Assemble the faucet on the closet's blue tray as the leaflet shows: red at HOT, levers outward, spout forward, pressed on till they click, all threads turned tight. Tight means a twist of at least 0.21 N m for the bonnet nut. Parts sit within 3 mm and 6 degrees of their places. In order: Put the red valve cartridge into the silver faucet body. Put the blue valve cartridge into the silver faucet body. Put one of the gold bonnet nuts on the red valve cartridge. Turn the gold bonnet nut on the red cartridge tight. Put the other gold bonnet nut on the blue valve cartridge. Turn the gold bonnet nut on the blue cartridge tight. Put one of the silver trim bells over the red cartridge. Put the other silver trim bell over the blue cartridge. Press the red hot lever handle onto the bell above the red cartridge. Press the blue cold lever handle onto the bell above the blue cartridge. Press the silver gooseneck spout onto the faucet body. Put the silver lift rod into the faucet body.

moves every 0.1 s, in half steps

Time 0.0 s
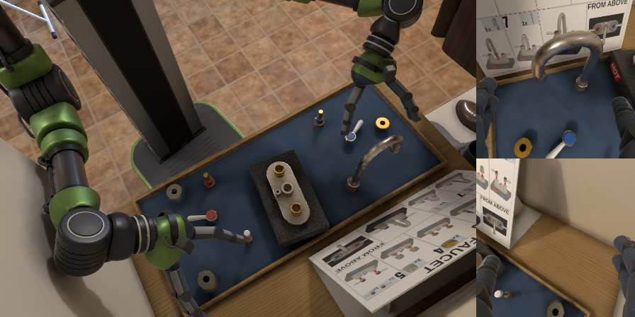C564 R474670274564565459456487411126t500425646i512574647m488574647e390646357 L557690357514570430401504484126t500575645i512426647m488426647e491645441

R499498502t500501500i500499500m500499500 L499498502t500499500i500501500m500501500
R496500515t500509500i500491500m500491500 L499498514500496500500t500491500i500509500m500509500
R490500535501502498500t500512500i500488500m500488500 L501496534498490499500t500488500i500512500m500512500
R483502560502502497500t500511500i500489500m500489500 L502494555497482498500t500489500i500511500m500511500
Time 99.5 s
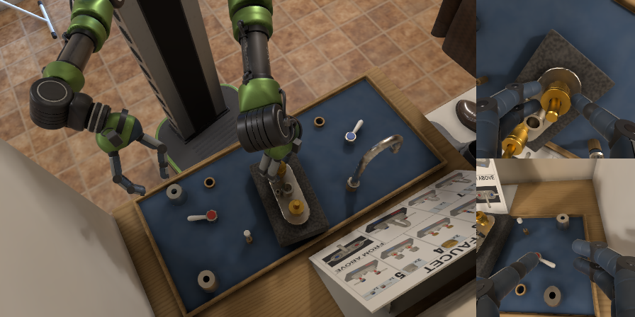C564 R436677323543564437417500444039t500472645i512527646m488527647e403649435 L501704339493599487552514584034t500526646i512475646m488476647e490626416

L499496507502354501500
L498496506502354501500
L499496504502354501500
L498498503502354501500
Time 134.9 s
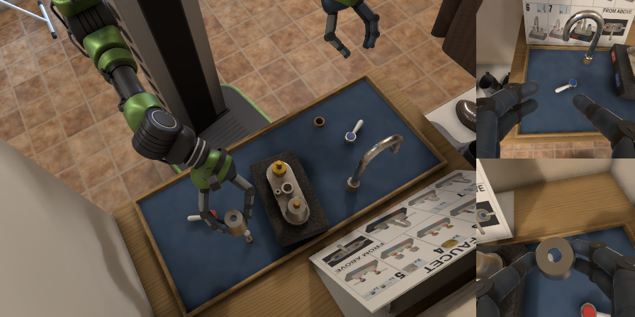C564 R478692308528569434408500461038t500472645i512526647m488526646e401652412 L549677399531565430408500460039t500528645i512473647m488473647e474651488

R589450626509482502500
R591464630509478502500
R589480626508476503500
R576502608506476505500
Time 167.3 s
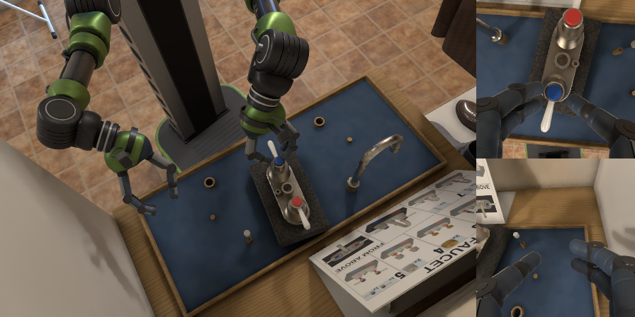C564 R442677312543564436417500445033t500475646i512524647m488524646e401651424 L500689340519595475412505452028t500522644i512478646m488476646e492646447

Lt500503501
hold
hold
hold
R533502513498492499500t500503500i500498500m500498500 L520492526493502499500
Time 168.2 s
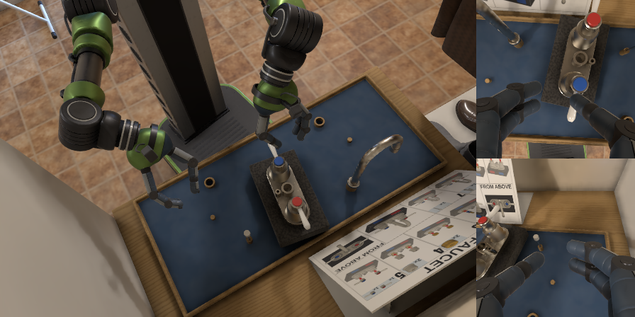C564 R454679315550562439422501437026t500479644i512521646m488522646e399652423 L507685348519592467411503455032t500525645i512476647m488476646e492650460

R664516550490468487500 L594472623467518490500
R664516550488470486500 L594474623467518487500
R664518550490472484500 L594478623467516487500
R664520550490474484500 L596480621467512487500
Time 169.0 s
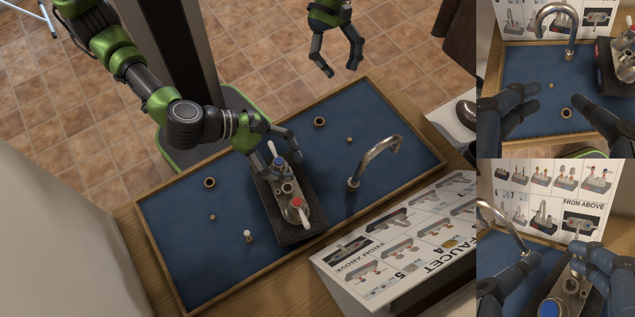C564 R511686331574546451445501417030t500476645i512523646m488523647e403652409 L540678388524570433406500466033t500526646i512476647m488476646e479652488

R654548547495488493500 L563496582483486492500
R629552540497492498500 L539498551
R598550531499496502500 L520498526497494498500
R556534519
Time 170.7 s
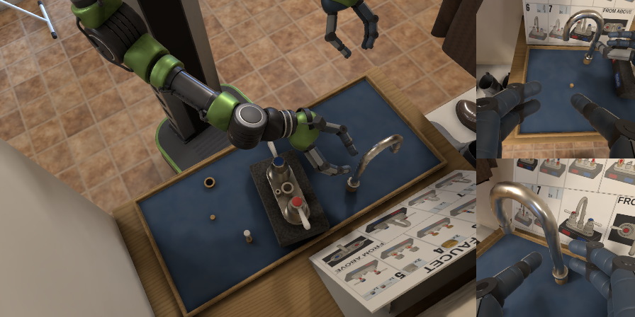C564 R539698338577544454449500414030t500476645i512523646m488523647e419650398 L549677399531564430408500460033t500526646i512476647m488476646e473651488

R530530481
R526526483
R521520486
R512512494
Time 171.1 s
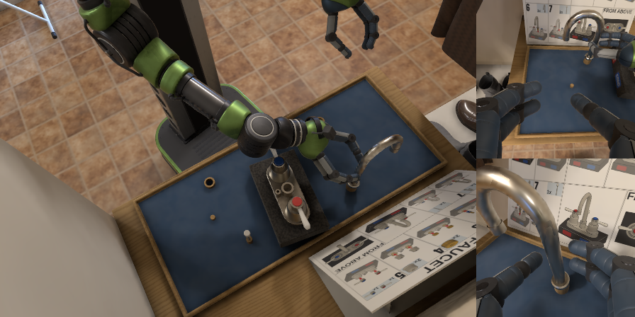C564 R544703335577544454449500414030t500476645i512523646m488523647e425648393 L549677399531564430408500460033t500526646i512476647m488476646e473651488

hold
R500502500
hold
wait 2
Rt500504500i500495500m500495500
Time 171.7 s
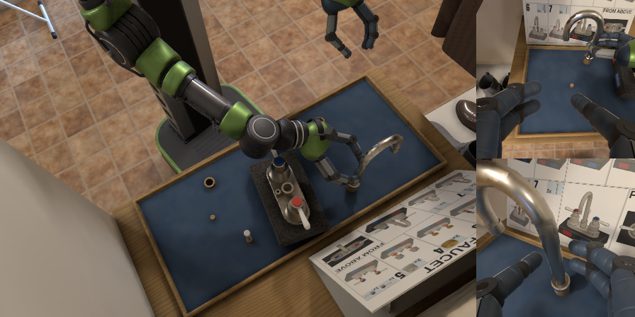C564 R544703335577544454449500414030t500476645i512523646m488523647e427647392 L549677399531564430408500460033t500526646i512476647m488476646e473651488

R499498502
Rt500504500i500495500m500494500
Rt500504500i500495500m500494500
Rt500504500i500495500m500494500
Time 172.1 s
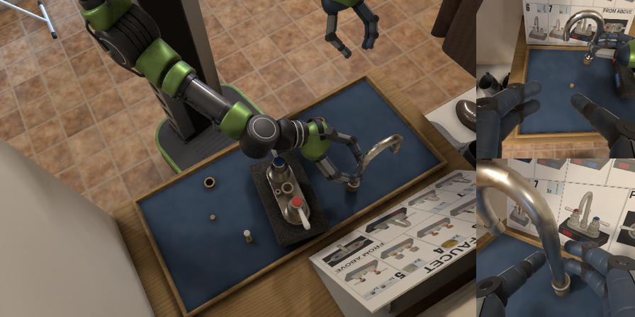C564 R544703335577544454449500414020t500481645i512518647m488517647e427647392 L549677399531564430408500460033t500526646i512476647m488476646e473651488

Rt500504500i500495500m500494500
Rt500499500i500495500m500497500
Ri500495500m500499499
Rt500502500i500499500m500497499
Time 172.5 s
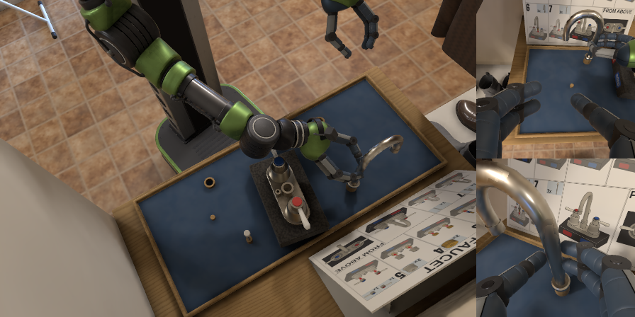C564 R544703335577544454449500414016t500481646i512513647m488514647e427647392 L549677399531564430408500460033t500526646i512476647m488476646e473651488

R499496502t500513495i500494497m500490496
R499490502t500523490i500486493m500483493
R499480502t500528485i500480490m500478490
R499466502t500526487
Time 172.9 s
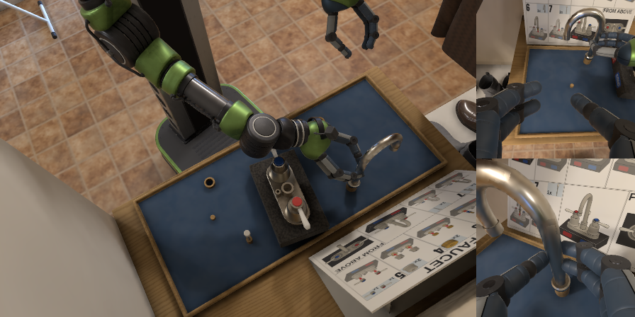C564 R544702335577544454449500414011t500485644i512512646m488513647e426647393 L549677399531564430408500460033t500526646i512476647m488476646e473651488

R499456504
R499450504t500524488
R499452504
R499466502
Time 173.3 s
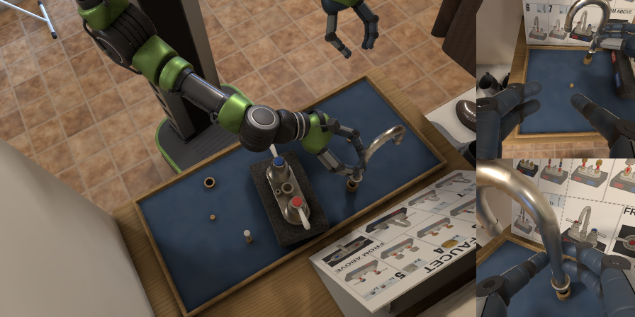C564 R544695335577544454449500414011t500485644i512512646m488513647e424648394 L549677399531564430408500460033t500526646i512476647m488476646e473651489

hold
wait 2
R497496500
hold
R486488499500500497500
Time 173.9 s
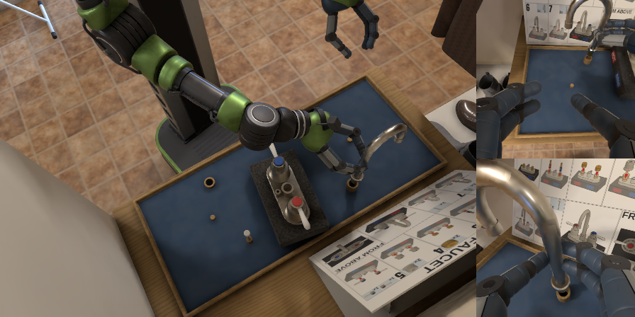C564 R544693335577544454449500414011t500485644i512512646m488513647e424648394 L549677399531564430408500460033t500526646i512476647m488476646e473651488

R462476496498504493500
R436460491495508491500
R409442487493510489500
R392430481496512489500
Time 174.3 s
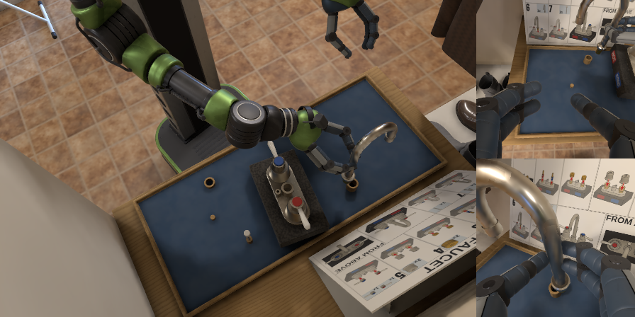C564 R539689334577541452447500415011t500485644i512512646m488513647e417650399 L549677399531564430408500460033t500526646i512476647m488476646e473651489

R381426480499512492500
R378434478502512497500
R373448477506512502500
R386474479509514505500
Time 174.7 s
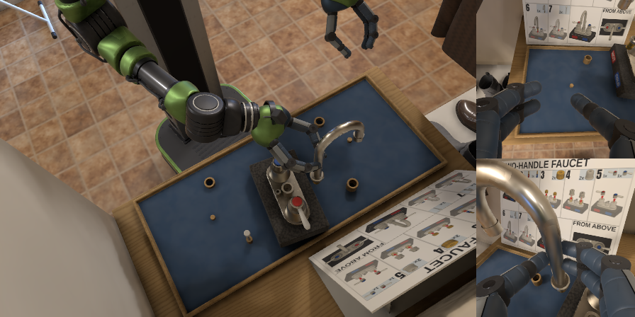C564 R517677330575539446441502419011t500485644i512512646m488513647e405652407 L549677399531564430408500460033t500526646i512476647m488476646e473651488

R410504485509512507500
R441520491508510506500
R467518497
hold
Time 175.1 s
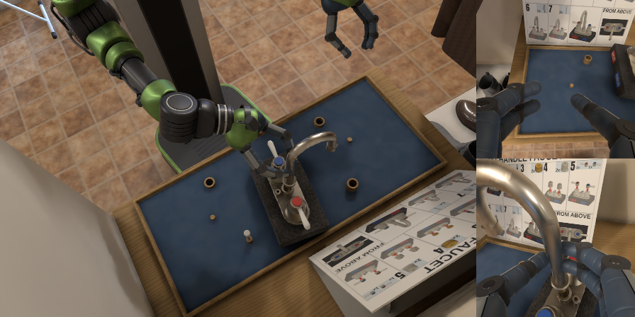C564 R505679327570544444437503423011t500485644i512512646m488513647e400652412 L549677399531564430408500460033t500526646i512476647m488476646e474651488

R494502501i500479490
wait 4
R498498503
hold
hold
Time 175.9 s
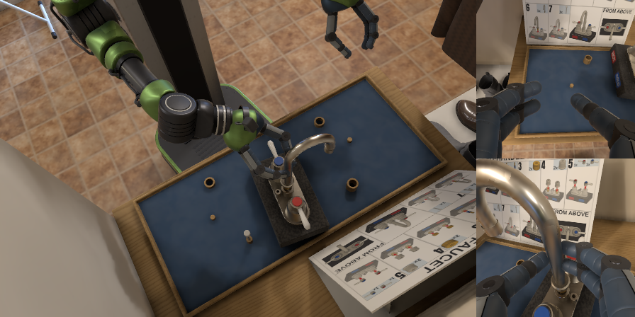C564 R504679327570544444436503423011t500485644i512512646m488513647e400652412 L549677399531564430408500460033t500526646i512476647m488476646e474651488

R499500504498506499500
R499502504498512499500
R499506504
R498510503
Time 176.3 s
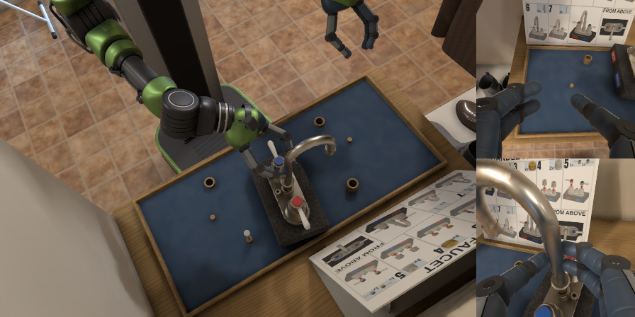C564 R505680328567544440433503426011t500485644i512512646m488513647e399652413 L549677399531564430408500460033t500526646i512476647m488476646e474651488

R499516502
R499520502
R499514502
hold
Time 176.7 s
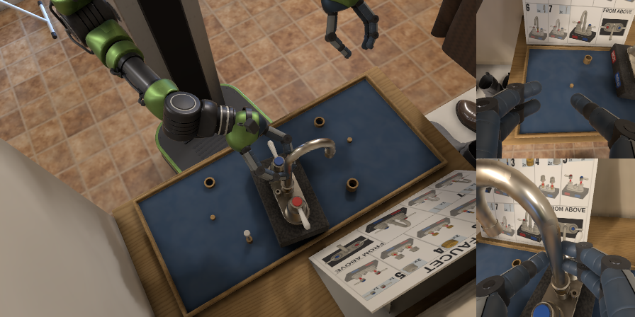C564 R505683328567543440432503426011t500485644i512512646m488513647e399652413 L549677399531564430408500460033t500526646i512476647m488476646e474651488

hold
hold
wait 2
R499508502t500527486i500476487m500474487
R499516502t500530483i500473485m500472485
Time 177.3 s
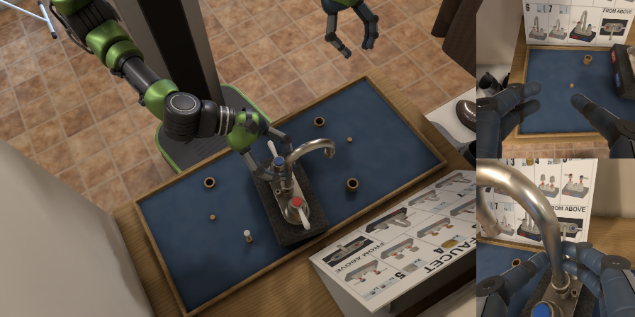C564 R504684328567543440432503426011t500485644i512512646m488513647e399652413 L549677399531564430408500460033t500526646i512476647m488476646e474651488

R499522502t500531483
R499520502i500473485m500472485
R499516502
R499510502
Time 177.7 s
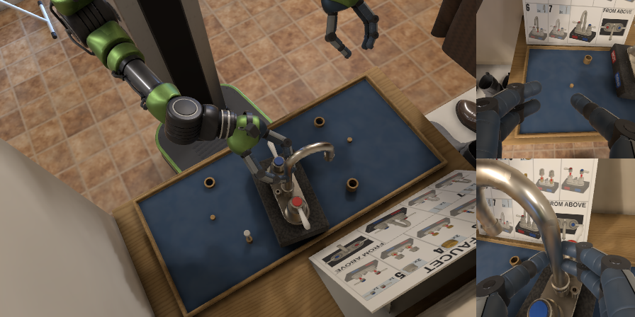C564 R505687328567543440432503426011t500485644i512512646m488512646e399652413 L549677399531564430408500460033t500526646i512476647m488476646e474651488

R498506503
hold
hold
hold
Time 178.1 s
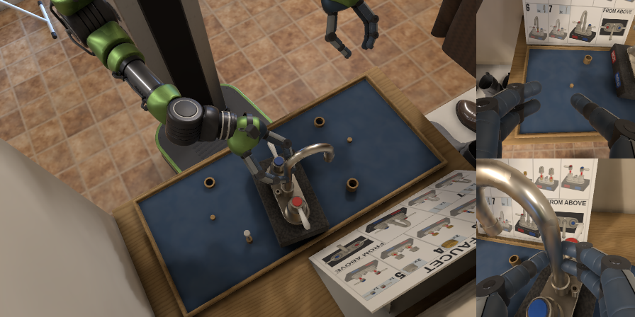C564 R504688328567543440432503427011t500485644i512512646m488512646e399652413 L549677399531564430408500460033t500526646i512476647m488476646e474651488

R500508500
R500516500
R501520498
R500522500
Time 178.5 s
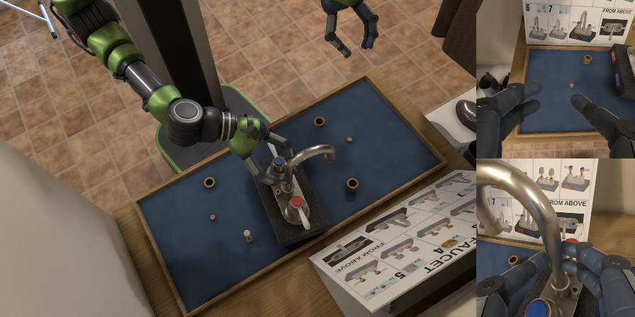C564 R505689327567542440432503426011t500485644i512512646m488512646e400652413 L548677399531564430408500460033t500526646i512476647m488476646e474651488

R500526500
R500528500
R500530500t500532481i500474487
R501534498
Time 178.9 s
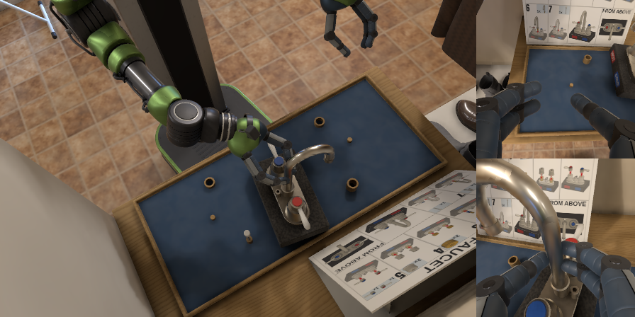C564 R505689327568541439432503426010t500485644i512512646m488512646e400652412 L548677400531564430408500460033t500526646i512476647m488476646e474651488

hold
R501532498
R501522498
R499510502
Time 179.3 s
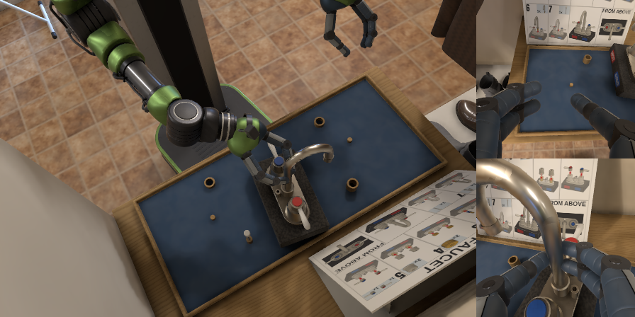C564 R505689328568541439432503427010t500485644i512512646m488513646e400652412 L548677400531564430408500460033t500526646i512476647m488476646e474651488

R499500502
R499492502
R499490502
R499488502
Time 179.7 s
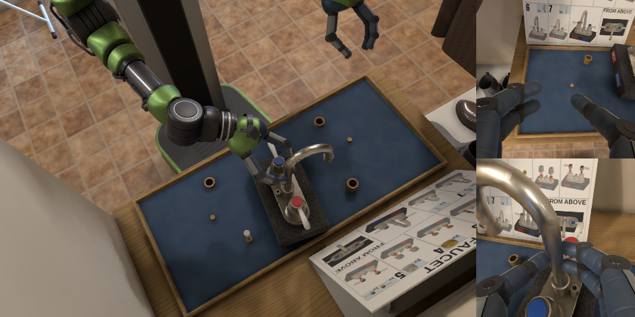C564 R504689328567544440432503427010t500485644i512512646m488513646e399652413 L549677399531564430408500460033t500526646i512476647m488476646e474651488

R499490502501500498500
hold
R499490502
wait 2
R499494502t500517492i500486494m500485494
R499498502t500499500i500499500m500499500
Rt500499500i500501500m500501500
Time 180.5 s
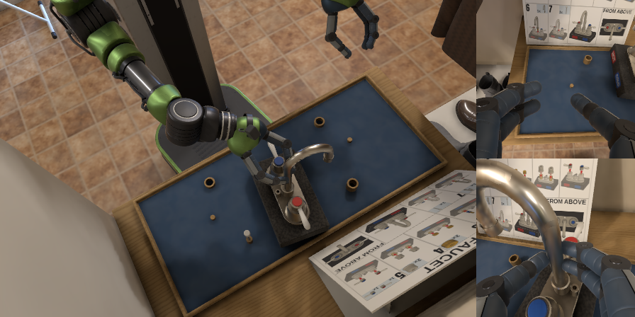C564 R504689328567544440432503427012t500484644i512513646m488513647e399652413 L549677399531564430408500460033t500526646i512476647m488476646e473651488

R499498502t500498500i500503500m500502500
R495496506t500498500m500502500
R489492511
R480484520i500501500
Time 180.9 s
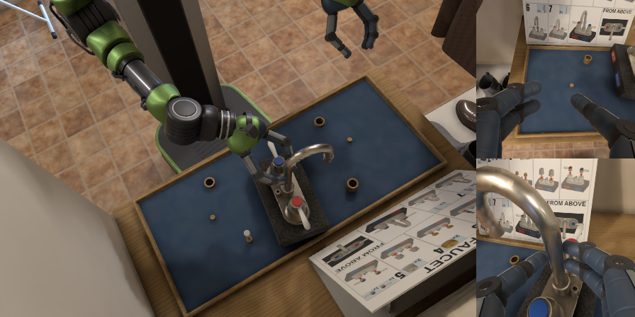C564 R504687328567543440432504427018t500481644i512516647m488516647e399652414 L549677399531564430408500460033t500526646i512476647m488476646e474651488

R472476526t500502500
R466472530
R468470528t500501501i500503500m500503500
R477478520t500498501
